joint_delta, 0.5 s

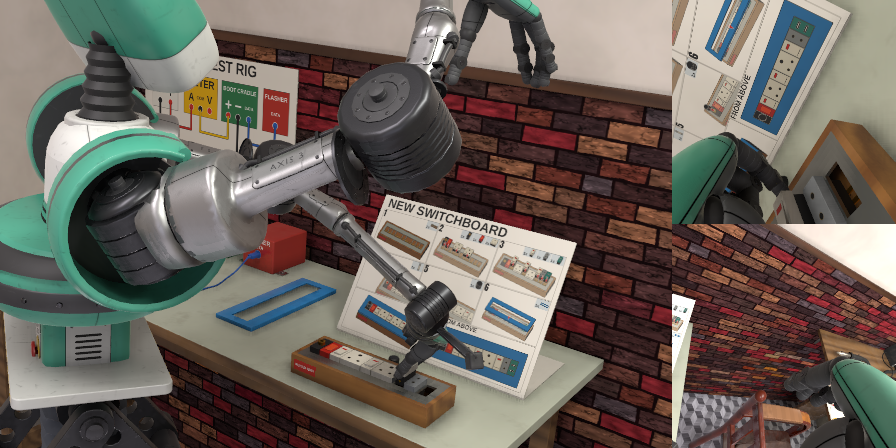R joints 122 37 -70 86 -97 106 -133, 475 -148 607, 0 0 -100, 100 0 0, 96, tips 15 -12 123, 21 106 124, 4 106 125, -13 107 122, -28 104 102. L joints 81 -1 -115 57 57 -94 89, 522 75 71, -25 44 -86, -85 -52 -1, 25, tips 15 -18 124, 15 -72 125, 6 -45 63, -10 -43 56, -22 -42 51. Torso joints 353. Base. Camera -129 -1068 744, 38 87 -31, 92 -38 6

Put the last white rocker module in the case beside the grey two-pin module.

L460500540475445494485485t502481496i503518496m500501500r500500500l501501501
